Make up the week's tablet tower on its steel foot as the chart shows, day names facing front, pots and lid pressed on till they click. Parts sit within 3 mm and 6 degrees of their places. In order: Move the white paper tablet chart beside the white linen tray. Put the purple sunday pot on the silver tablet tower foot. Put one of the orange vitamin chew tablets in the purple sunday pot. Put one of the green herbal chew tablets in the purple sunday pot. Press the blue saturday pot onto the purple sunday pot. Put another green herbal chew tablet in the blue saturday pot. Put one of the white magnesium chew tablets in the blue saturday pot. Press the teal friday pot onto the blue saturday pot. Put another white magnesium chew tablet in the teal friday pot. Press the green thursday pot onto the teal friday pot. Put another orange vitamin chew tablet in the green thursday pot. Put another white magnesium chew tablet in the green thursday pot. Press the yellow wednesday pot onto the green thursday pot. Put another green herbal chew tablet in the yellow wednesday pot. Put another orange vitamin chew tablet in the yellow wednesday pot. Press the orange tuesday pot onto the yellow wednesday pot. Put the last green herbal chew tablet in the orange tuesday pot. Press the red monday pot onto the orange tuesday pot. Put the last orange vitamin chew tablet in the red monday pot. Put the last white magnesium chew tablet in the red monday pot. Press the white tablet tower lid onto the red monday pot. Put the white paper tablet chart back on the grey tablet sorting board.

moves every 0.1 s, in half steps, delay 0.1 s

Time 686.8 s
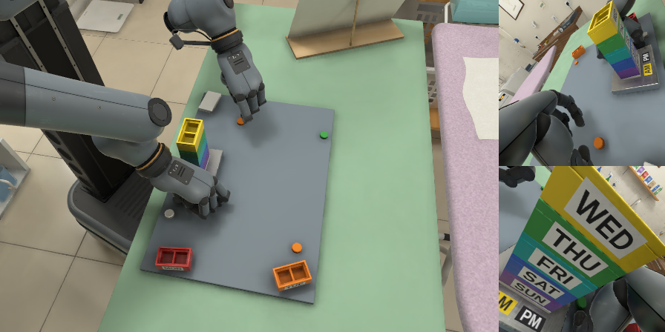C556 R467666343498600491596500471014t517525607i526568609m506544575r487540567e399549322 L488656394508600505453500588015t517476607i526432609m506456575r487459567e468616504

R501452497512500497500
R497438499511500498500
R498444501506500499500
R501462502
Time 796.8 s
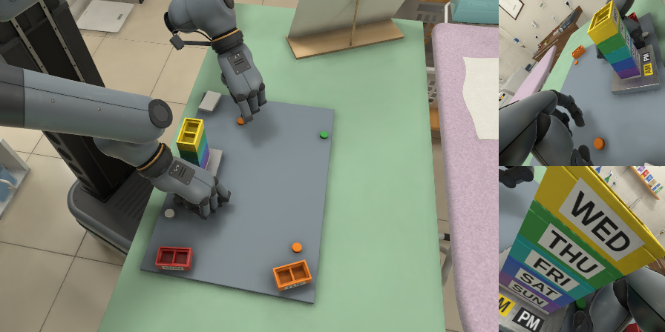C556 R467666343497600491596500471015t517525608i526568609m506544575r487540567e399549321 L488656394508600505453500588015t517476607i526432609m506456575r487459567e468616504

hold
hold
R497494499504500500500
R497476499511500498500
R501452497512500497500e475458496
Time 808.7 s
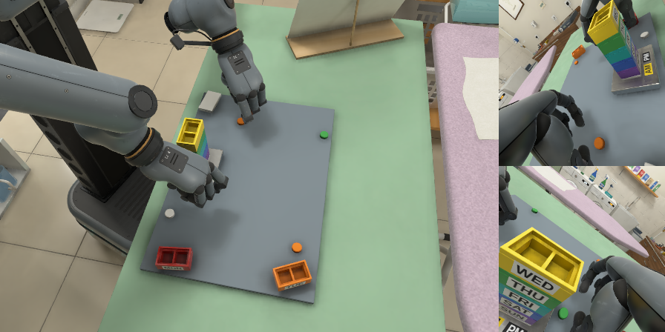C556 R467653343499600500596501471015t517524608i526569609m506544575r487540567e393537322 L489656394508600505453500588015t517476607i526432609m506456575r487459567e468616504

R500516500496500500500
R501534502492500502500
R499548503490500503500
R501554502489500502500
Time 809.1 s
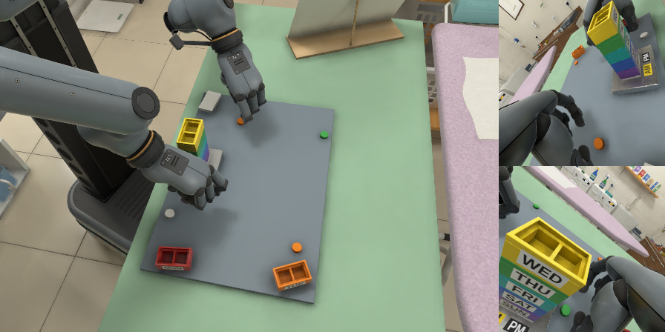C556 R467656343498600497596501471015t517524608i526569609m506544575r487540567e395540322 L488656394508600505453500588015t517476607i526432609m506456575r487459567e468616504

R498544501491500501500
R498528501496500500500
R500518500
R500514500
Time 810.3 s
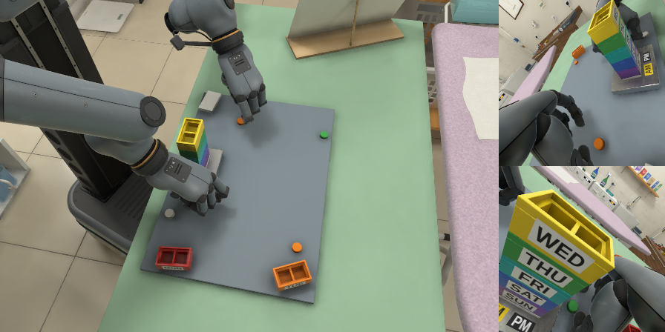C556 R467659343499600498596500470015t517524608i526569609m506544575r487540567e396544321 L488656394508600505453500588015t517476607i526432609m506456575r487459567e468616504

R500462500502500499500e490466506
hold
R500496500
hold
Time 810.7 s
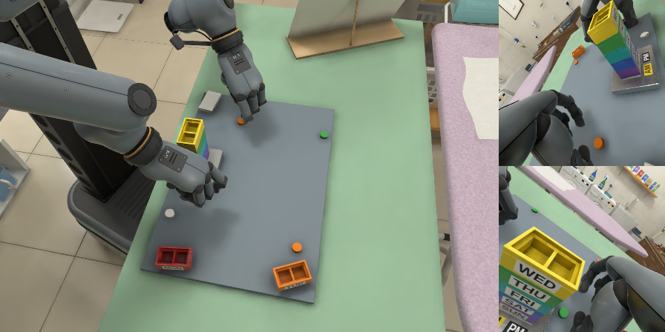C556 R467653343499600499595500470015t517524608i526569609m506544575r487540567e393537322 L488656394508600505453500588015t517476607i526432609m506456575r487459567e468616504

hold
R500516500497498502500
R503534501492500502500
R503548501490500503500
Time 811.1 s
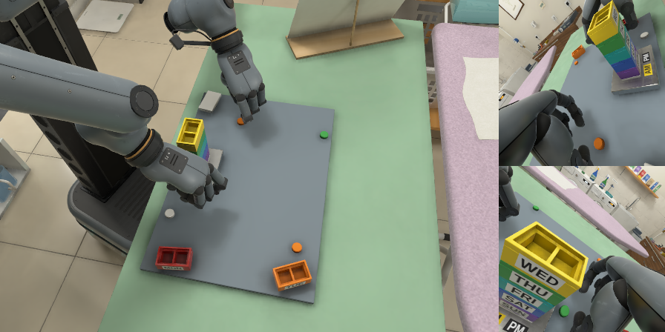C556 R467655343499600498596501471015t517524608i526569609m506544575r487540567e394538322 L488656394508600505453500588015t517476607i526432609m506456575r487459567e468616504

R501554502492500502500
R501544502494500501500
R498528501496500500500
R498518501497500499500
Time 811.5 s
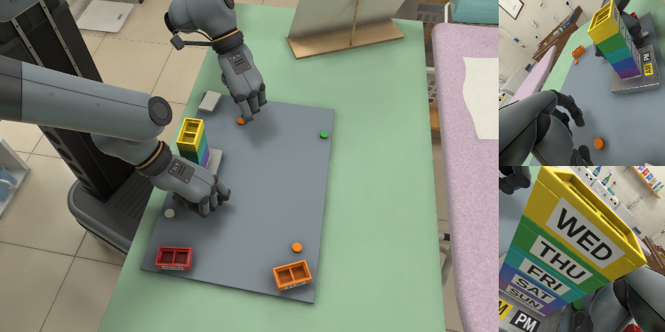C556 R467665343497600492596501471015t517524608i526569609m506544575r487540567e399546322 L489656394508600505453500588015t517476607i526432609m506456575r487459567e468616504

R498514501
hold
hold
hold
R499494498504500500500
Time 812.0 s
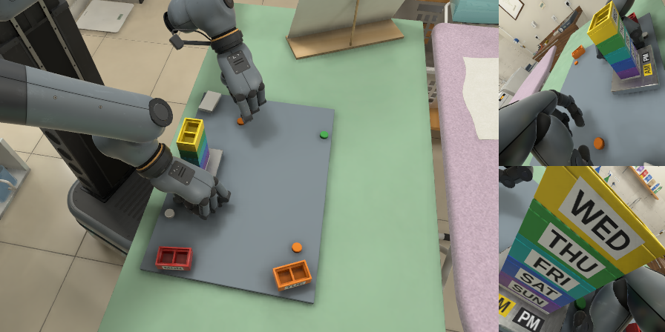C556 R467666343498600491596500470014t517525607i526568609m506544575r487540567e400548322 L488656394508600505453500588015t517476607i526432609m506456575r487459567e468616504

R499476498509500499500
R499450498511500498500
R500436500510500497500
R500446500
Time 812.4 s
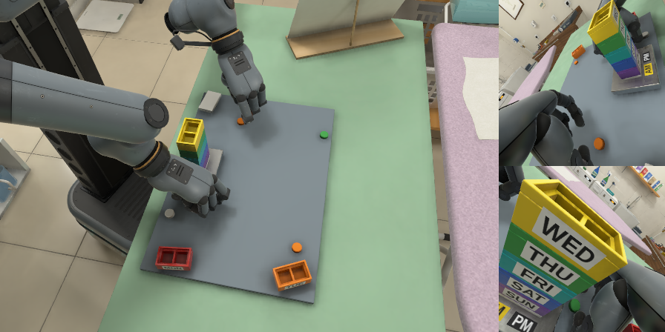C556 R467661343498600497596501470015t517524608i526569609m506544575r487540567e397544321 L489656394508600505453500588015t517476607i526432609m506456575r487459567e468616504

R498464501e491468505
R500482500503500501500
hold
hold
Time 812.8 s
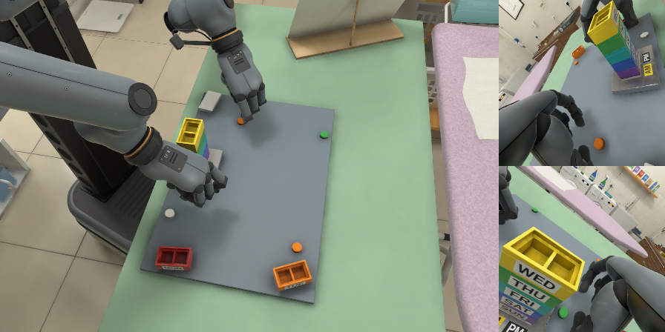C556 R467653343499600500595501470015t517524608i526569609m506544575r487540567e393537322 L488656394508600505453500588015t517476607i526432609m506456575r487459567e468615504

hold
R501516502496500500500
R501534502491500501500
R499550503489500502500
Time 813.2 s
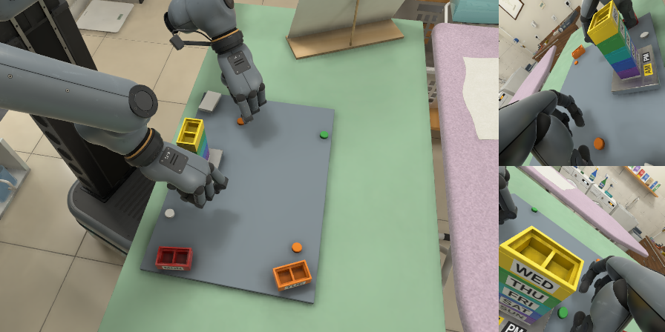C556 R467654343499600499595501470015t517524608i526569609m506544575r487540567e394538322 L488656394508600505453500588015t517476607i526432609m506456575r487459567e468616504

R501554502490500503500
R501544502492500502500
R498530501
R498518501497500499500
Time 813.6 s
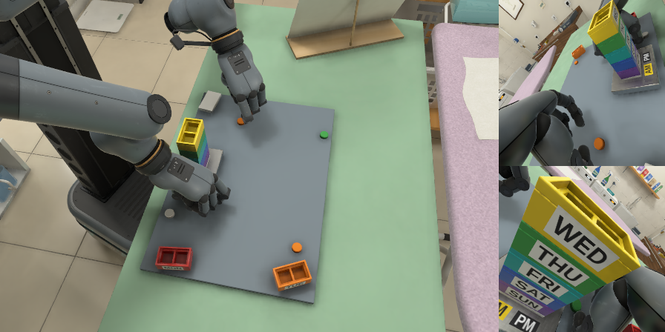C556 R467664343497600492596501471015t517524608i526569609m506544575r487540567e400546322 L488656394508600505453500588015t517476607i526432609m506456575r487459567e468616504

R500512500
R498510501
hold
hold
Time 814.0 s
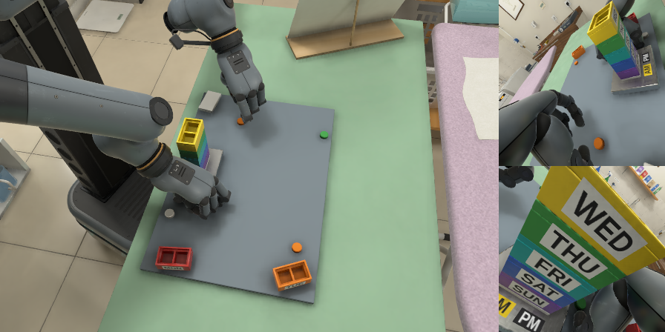C556 R467666343498600491596499470014t517525607i526568608m506544575r487540567e400548322 L488656394509600505453500588015t517476607i526432609m506456575r487459567e468615504

R497494499504500500500
R497476499511500498500
R499452498512500497500
R499438498511500498500
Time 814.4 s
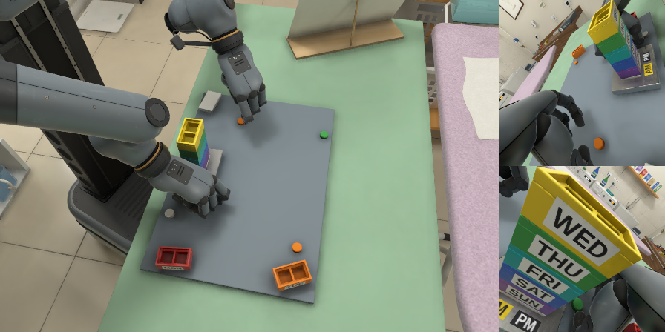C556 R467663343499600496596500470015t517524608i526568609m506544575r487540567e398546321 L489656394508600505453500588015t517476607i526432609m506456575r487459567e468616504

R500444500506500499500e482452506
R500462500
R502482499
hold
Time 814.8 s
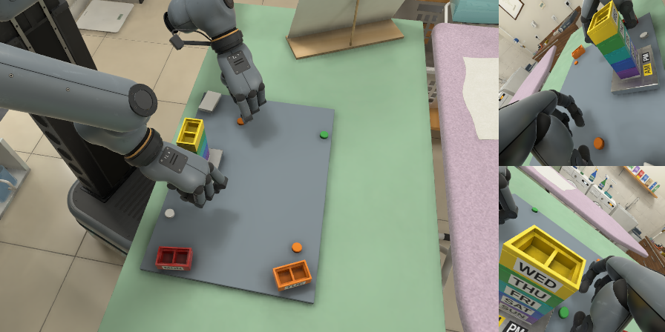C556 R467653343500600499595500470015t517524608i526568609m506544575r487540567e394537322 L488656394508600505453500588015t517476607i526432609m506456575r487459567e468616504

R500500500
hold
R499502503
R501516502496500500500
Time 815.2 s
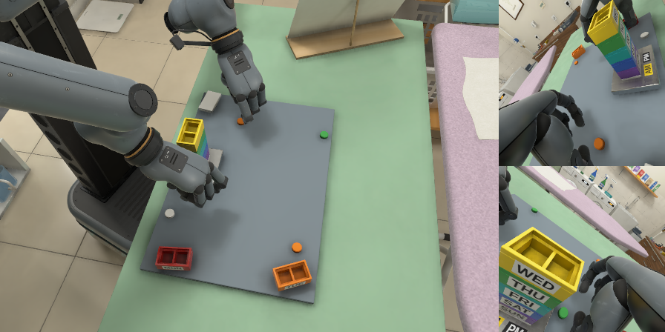C556 R467653343499600500595500470015t517524608i526568609m506544575r487540567e393537322 L488656394508600505453500588015t517476607i526432609m506456575r487459567e468616504

R500534500492500502500
R498548501492500502500
R498554501492500502500
R501544502492500502500
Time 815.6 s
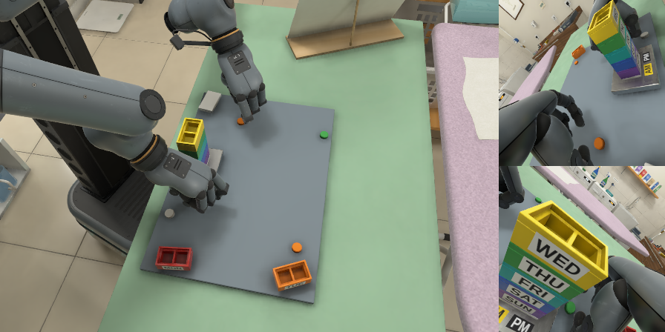C556 R467661343498600495596500470015t517524608i526568609m506544575r487540567e397542322 L488656394508600505453500588015t517476607i526432609m506456575r487459567e468616504

R499530503494500501500
R500518500
R498512501
R498510501
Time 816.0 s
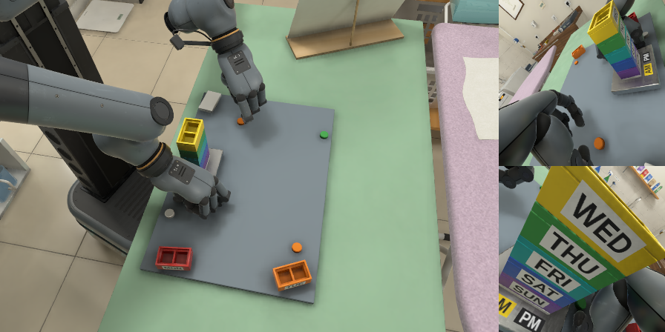C556 R467666343497600491595500470014t517524608i526568609m506544575r487540567e400548322 L488656394508600505453500588015t517476607i526432609m506456575r487459567e468616504

hold
hold
R497494499504500500500
R497476499511500498500
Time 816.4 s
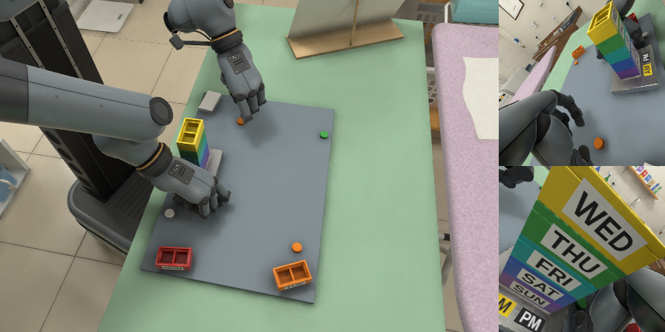C556 R467666343498600492595500470014t517525607i526568609m506544575r487540567e400548322 L488656394508600505453500588015t517476607i526432609m506456575r487459567e468616504

R501450497512498497500
R499436498510498497500
R498446501506500499500e481454504
R500464500e492466507
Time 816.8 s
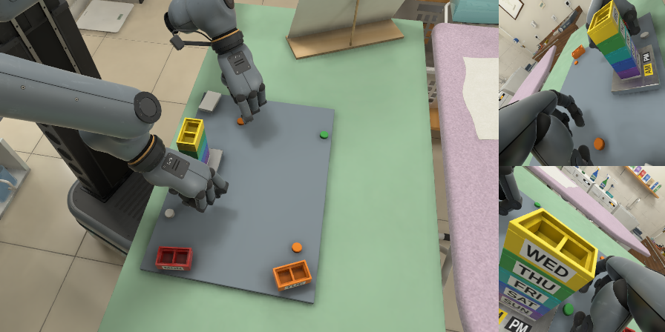C556 R467656343500600499596500471015t517524608i526568609m506544575r487540567e395541321 L488656394508600505453500588015t517476607i526432609m506456575r487459567e468616504

R502482499e499480505
hold
R500500500
hold
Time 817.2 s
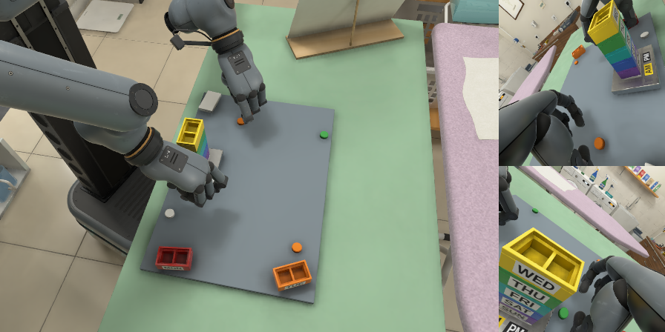C556 R467653343499600500596501471015t517524608i526568609m506544575r487540567e394536322 L489656394508600505453500588015t517476607i526432609m506456575r487459567e468616504

R498502501
R500516500496500500500
R501534502491500501500
R501548502489500502500
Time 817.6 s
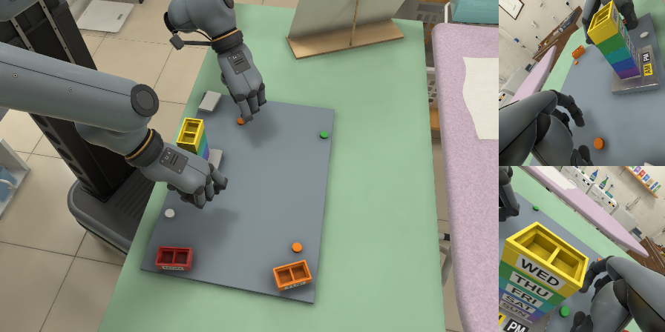C556 R467655343499600498596500471015t517524608i526568609m506544575r487540567e394537322 L488656394508600505453500588015t517476607i526432609m506456575r487459567e468616504

R500552500490500503500
R500544500494500501500
R499530503496500500500
R500518500
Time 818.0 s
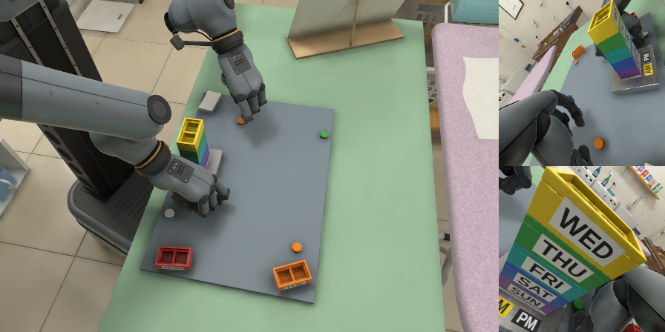C556 R467665343497600492596500471015t517524608i526568609m506544575r487540567e400546322 L488656394508600505453500588015t517476607i526432609m506456575r487459567e468616504

R500512500
R498510501
hold
hold
R497494499504500500500
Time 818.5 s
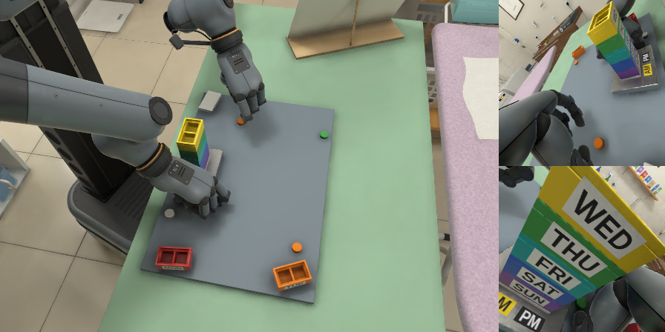C556 R467666343498600491596499471014t517525607i526568608m506544575r487540567e400548322 L488656394508600505453500588015t517476607i526432609m506456575r487459567e468616504

R497476499511500498500
R501452497512500497500
R499436498511500496500
R498444501
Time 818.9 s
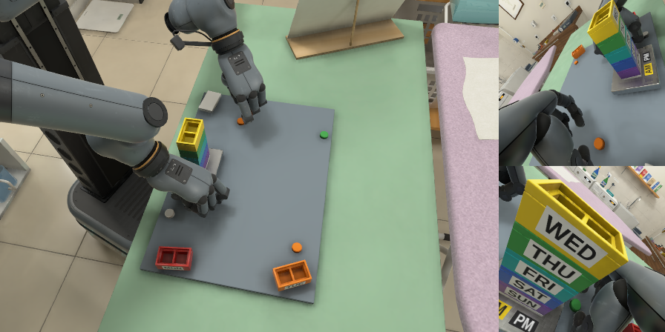C556 R467661343499600497596500471015t517524608i526568609m506544575r487540567e397544321 L489656394508600505453500588015t517476607i526432609m506456575r487459567e468616504

R500462500503500501500
R502482499
hold
hold
